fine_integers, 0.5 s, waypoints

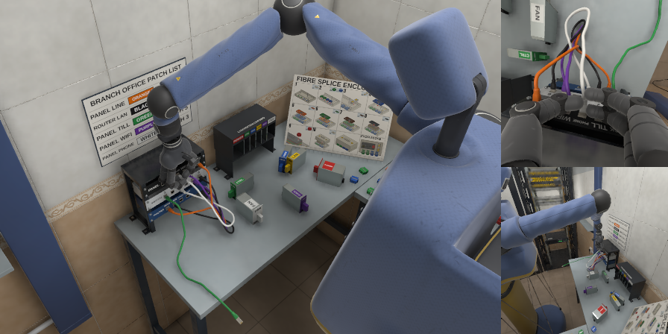R 788 75 194, 6 -14 -99, -9 99 -14, 1, tips 0 -13 158, 15 9 159, -15 13 160. Base. Camera -125 637 1205, 54 -51 -67, -69 -73 1
78790,7508,19350,-1527,30801,-2186,138,0,-1293,15793,1517,856,15881,-1517,1334,16042,0,0,0

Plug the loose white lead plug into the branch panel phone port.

78438,7472,19462,-1544,30751,-2207,1982,0,-2207,15884,1517,2056,16081,-1517,2034,16042,-24,8,-1
